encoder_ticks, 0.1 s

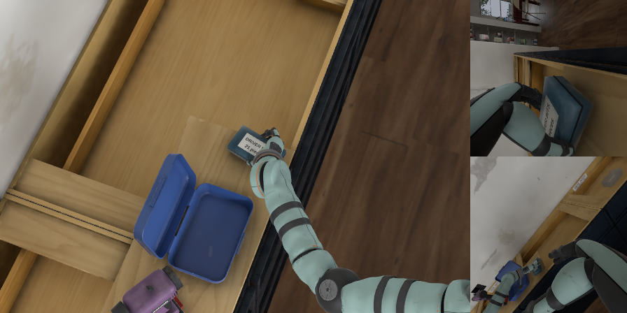R joints 36 52 -12 116 -102 67 -113, 437 -106 516, -24 97 -9, 89 18 -42, 81, tips 13 -10 103, 18 89 104, 3 90 105. L joints 34 46 -25 59 89 -42 -72, 612 408 175, 51 31 -80, -52 86 0, 59, tips 14 -4 105, 18 -75 105, 3 -75 105. Torso joints 370. Camera -63 737 1836, 38 -15 -91, -41 -91 -2
2458,2635,1911,3369,892,2813,760,81,13,-10,103,18,89,104,3,90,105,2432,2573,1758,2723,3056,1574,1234,59,14,-4,105,18,-75,105,3,-75,105,370

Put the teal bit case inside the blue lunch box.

2457,2636,1912,3369,892,2813,760,81,13,-10,103,18,89,104,3,90,105,2402,2626,1730,2858,2850,1588,1553,44,16,-42,96,17,-49,101,4,-60,103,370
